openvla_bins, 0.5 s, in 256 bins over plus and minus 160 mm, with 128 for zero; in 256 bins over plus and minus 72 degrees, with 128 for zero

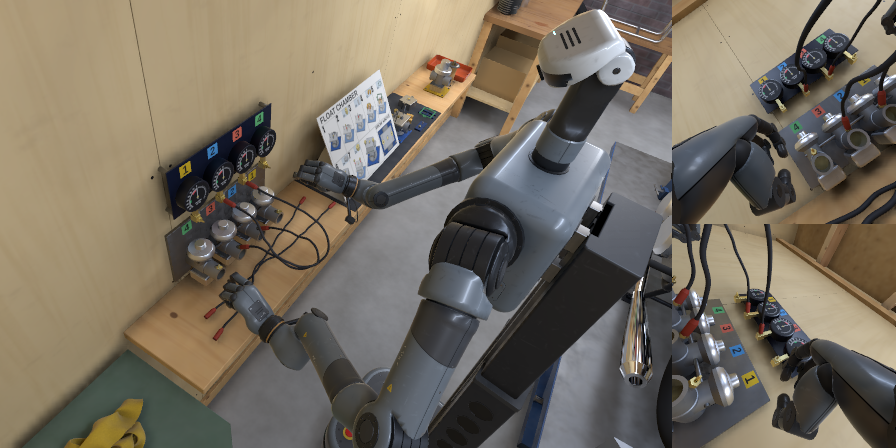R -109 -136 1288, -91 -18 38, -32 -32 -89, 7, tips 17 30 108, 25 63 109, 6 44 75, -13 40 66. L -251 165 1092, -72 -6 69, 33 85 42, 6, tips 17 -30 107, 25 -62 109, 6 -44 75, -13 -40 66. Base. Camera 1039, 14 -68 -72

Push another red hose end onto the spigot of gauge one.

146 124 205 137 179 139 20 128 128 128 128 128 128 128 128 128 128 128 128 113 167 108 91 104 107 17 128 128 128 128 128 128 128 128 128 128 128 128 128 128 128
